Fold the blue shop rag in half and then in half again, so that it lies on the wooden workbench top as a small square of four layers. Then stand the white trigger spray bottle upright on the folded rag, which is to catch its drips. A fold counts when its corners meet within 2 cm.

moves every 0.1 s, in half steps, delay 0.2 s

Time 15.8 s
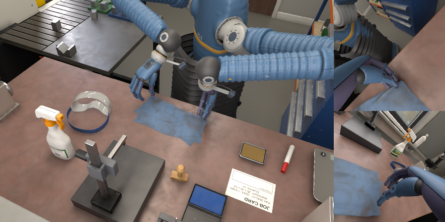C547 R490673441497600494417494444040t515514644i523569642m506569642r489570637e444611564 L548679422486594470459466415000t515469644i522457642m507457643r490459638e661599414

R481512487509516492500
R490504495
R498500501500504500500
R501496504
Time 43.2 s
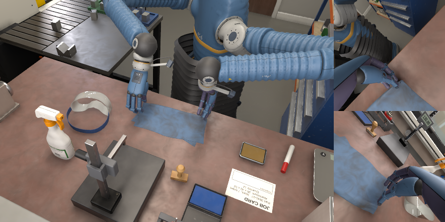C547 R485673427504599511467512406038t515515644i523568642m506568642r489568638e444621559 L548679421486594470459466415000t515469644i522457642m507457643r490459638e661599414

R497496490502502499500
R498496501
L500496503
hold
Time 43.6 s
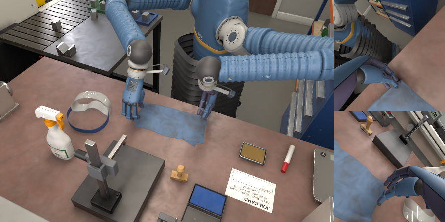C547 R483674420507598518465519408038t515515644i523568642m506568642r489568638e450622552 L548679422485594470459466415000t515469644i522457642m507457643r490459638e661599414

R503498500t500502500i500498500m500499500r500498500
R508510491500492500500i500499500m500499500r500497500
R511524482500486500500t500507501i499496499m500498500
R510530487498490501500t500502500i500498500m500498500
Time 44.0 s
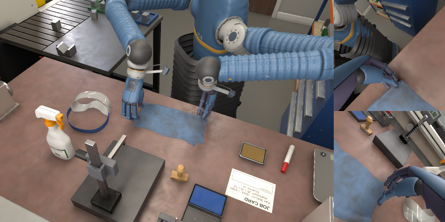C547 R483674420507598518465519408037t515515644i523568642m506568642r489568638e450622551 L548679422486594470459466415000t515469644i522457642m507457643r490459638e661599414

R505528496498496501500t500505501i500497500
R501522504t500498499i500500501
R501516504m500499500
R501508504500500500500
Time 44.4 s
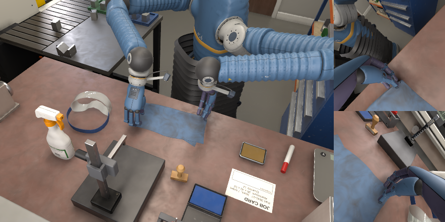C547 R485680417505598518471519406030t515520645i523564642m506565642r489565638e451626549 L548679421485594470459466415000t515469644i522457642m507457643r490459638e661599414

R501502502t500499500
R500502497t500499500
R498502491
R495500485i501503501
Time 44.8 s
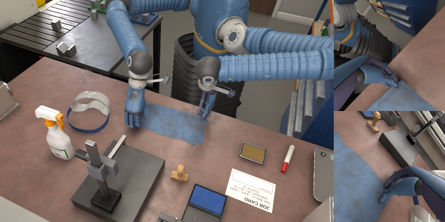C547 R485682417506598518471519406029t515519644i523563642m506564642r489565638e450628549 L548679422485594470459466415000t515469644i522457642m507457643r490459638e661599414

R493500480i501505501m500502501
R492500478
R493500477i501506501
R492500475i501506502m501503502
